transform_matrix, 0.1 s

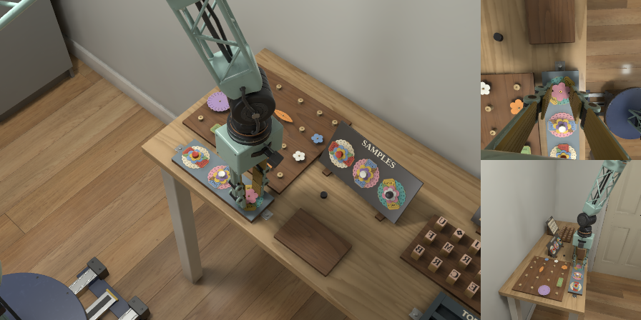R 620 -424 43, 0 0 -100, -98 18 0, 39. Base. Camera 75 -903 1185, 43 40 -81, 67 -74 -1
matrix: -0.182 -0.983 0.001 0.620 -0.983 0.182 0.000 -0.424 0.000 -0.001 -1.000 0.043; gripper: 0.039
base: 0.000 0.000 0.000

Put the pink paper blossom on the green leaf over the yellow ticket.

matrix: -0.182 -0.983 0.000 0.620 -0.983 0.182 0.000 -0.424 0.000 0.000 -1.000 0.043; gripper: 0.049
